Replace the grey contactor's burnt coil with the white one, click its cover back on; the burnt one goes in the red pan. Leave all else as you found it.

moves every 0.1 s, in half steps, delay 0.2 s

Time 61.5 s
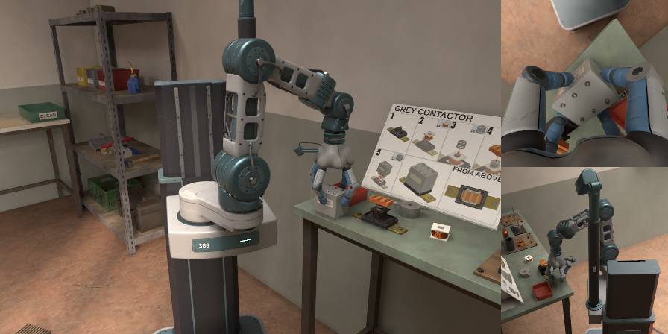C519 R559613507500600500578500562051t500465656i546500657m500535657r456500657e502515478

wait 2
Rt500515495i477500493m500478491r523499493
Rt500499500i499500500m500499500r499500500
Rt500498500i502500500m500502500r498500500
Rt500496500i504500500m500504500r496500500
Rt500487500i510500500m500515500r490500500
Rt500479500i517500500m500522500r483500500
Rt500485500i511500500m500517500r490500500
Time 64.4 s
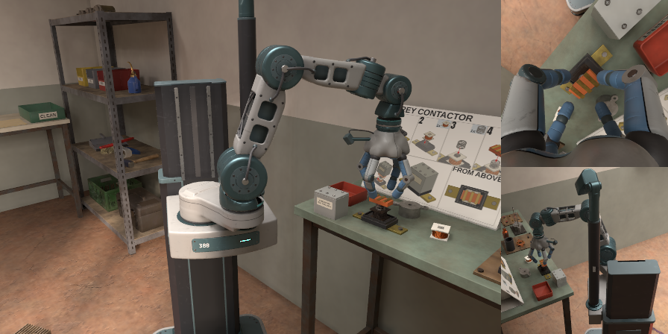C519 R588599489500600500578500562064t500458658i541500658m500541658r459500658e519519479

R499516498
R497532500
R498536501
R500528500
R499514498
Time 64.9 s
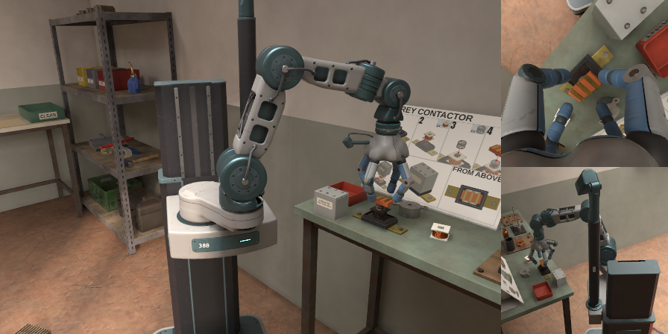C519 R588604489500600500578500562065t500458658i542500658m500542658r458500658e520519479

R499504498
R500500500
Rt500505500i495500500m500494500r505500500
hold
Rt500505500i495500500r505500500
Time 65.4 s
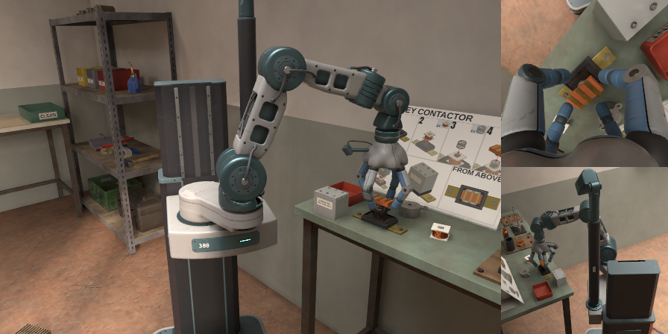C519 R588606489500600500578500562065t500458658i542500658m500542658r458500658e520519479

Rt500505500i495500500m500494500r505500500
Rt500505500i495500500m500494500r505500500
Rt500505500i499500500m500494500r502500500
Rt500505500m500494500r500500499
Rt500505500m500494500r500500499
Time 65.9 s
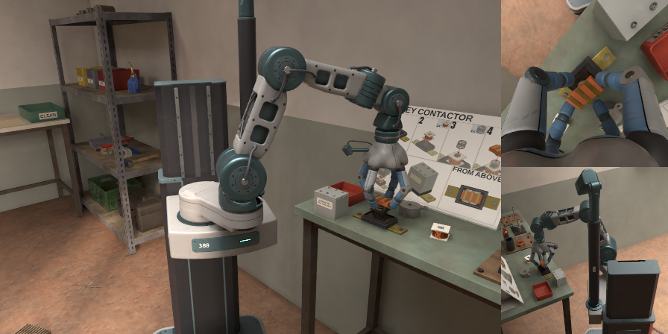C519 R588606489500600500578500562047t500466658i536500658m500533658r464500658e520519479

Rt500505500m500494500
Rt500505500m500494500
Rt500505500m500494500
Rt500505500m500494500
Rt500505500m500494500
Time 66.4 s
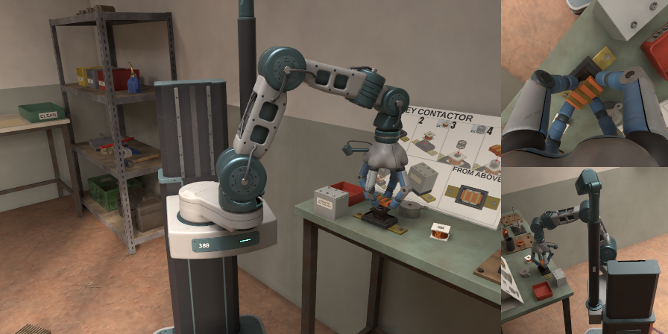C519 R588606489500600500578500562029t500475658i537500658m500523658r463500657e520519479

Rt500501499i497500499m500497499r501500500
Rt500504497i491500497m500492496r508500498
Rt500508496i485500495m500486493r514500496
R500496500t500510495i483500494m500484491r516500494
R500480500
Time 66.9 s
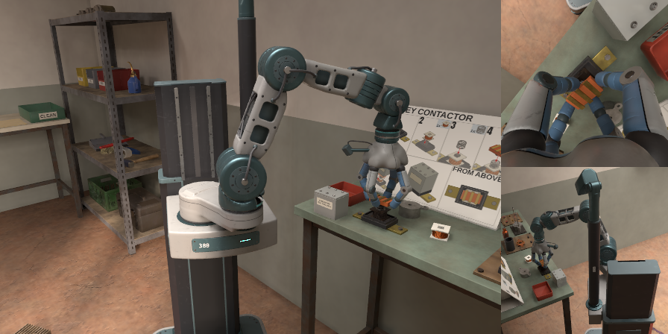C519 R588606489500600500578500562024t500477657i535500657m500521658r464500657e520519479

R501464494t500509496m500485492r515500495
R505466465
R513480430
R518508408
R519532407
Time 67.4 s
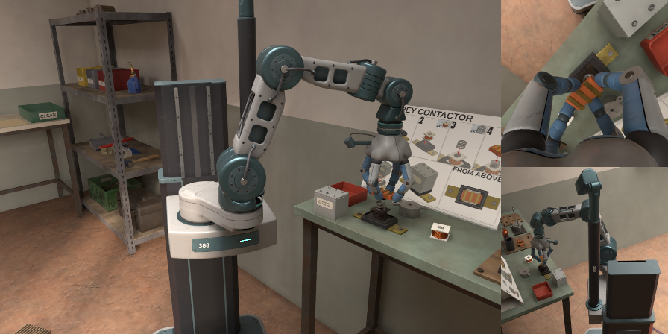C519 R589600482500600500579500562023t500478656i535500657m500520657r465500657e519519476

R516554422
R512566441
R506564467
R503556485
R501542494
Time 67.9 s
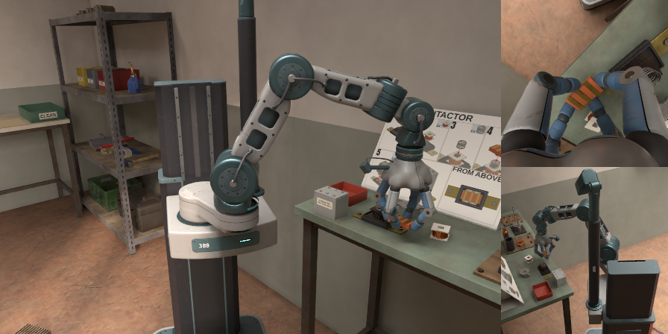C519 R593614463500600500578500562023t500478656i535500657m500520657r465500657e526524469

R500528497
R500512500
hold
hold
R500500500t500504499i492500498m500492497r508500498
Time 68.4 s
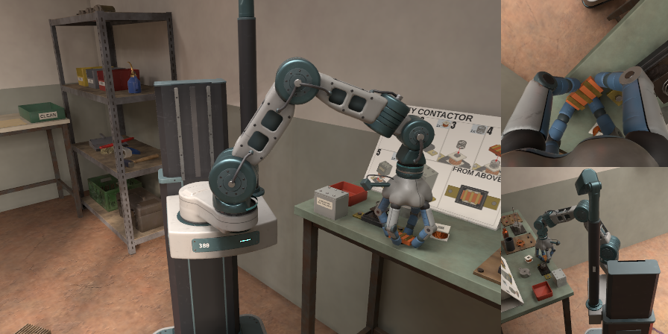C519 R593620463500600500578500562023t500478656i535500657m500520657r465500657e528525469

Rt500500501i499500500m500501500r499500500
Rt500498500i502500500m500502500r498500500
Rt500496500i504500500m500504500r496500500
Rt500486500i511500500m500516500r490500500
Rt500478500i518500500m500524500r483500500
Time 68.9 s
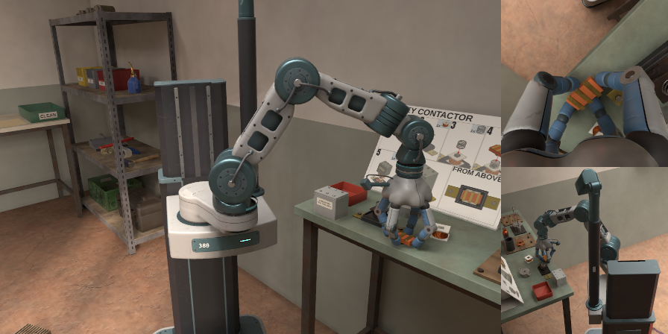C519 R593620463500600500578500562028t500476657i537500657m500523658r462500657e528525469

Rt500483500i512500500m500520500r489500500
Ri503500500r497500500
Ri495500500m500504500r505500500
Rr505500500
R498490501
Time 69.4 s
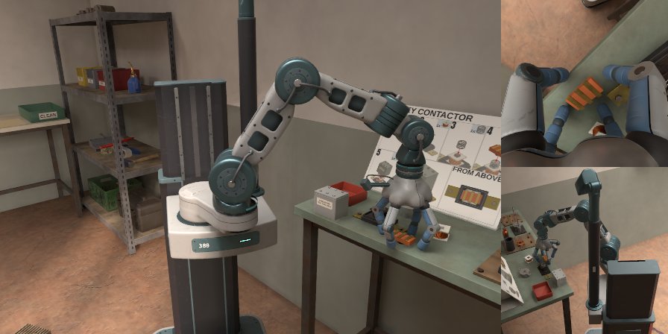C519 R593620463500600500578500562071t500455657i549500658m500545658r451500657e528525469

R498474501
R497452513t500512500i488500500m500487500r511500500
R494434533i488500500r512500500
R488432559t500511500i488500500m500488500r512500500
R485446579i494500500r505500500
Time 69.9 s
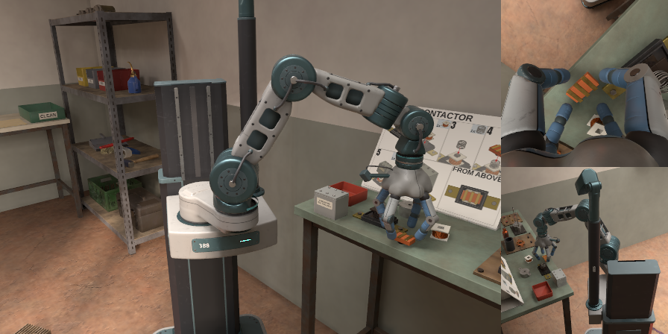C519 R593611466500600500579500562054t500464658i538500658m500537658r461500657e524522470

R483464586t500501500i498500500r501500500
R483478581t500504499i494500498m500493498r505500499
R487490563t500501500i499500500m500499500r502500500
R490500542m500501500
R495506522
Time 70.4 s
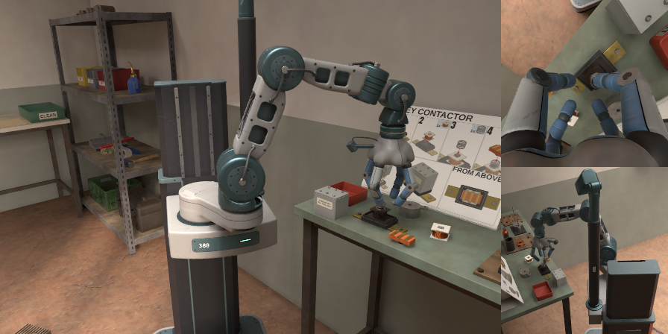C519 R589602486500600499579500562040t500470657i530500657m500529657r469500657e519519478

Rt500499500
hold
R500500500
hold
R500508500t500502499i497500499m500497499r502500499
R502522499t500505498i492500497m500492497r508500497
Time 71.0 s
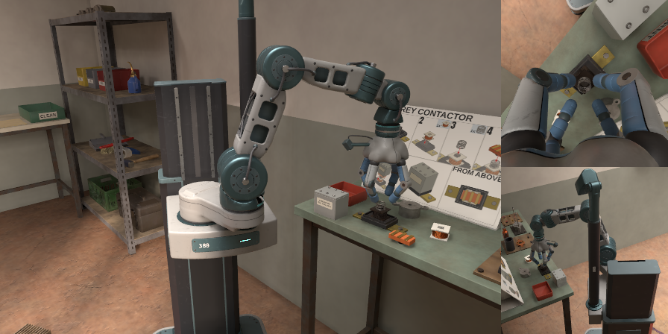C519 R588603489500600500579500562044t500469657i531500658m500532658r468500657e519519479

R502530499t500501500i497500499m500497499r502500499
R500528500t500503499i493500498m500493498r506500498
R500520500t500506498i490500496m500490496r510500497
Rt500500501i500500501m500500501r499500501
R499502498t500497502i507500503m500506503r495500503
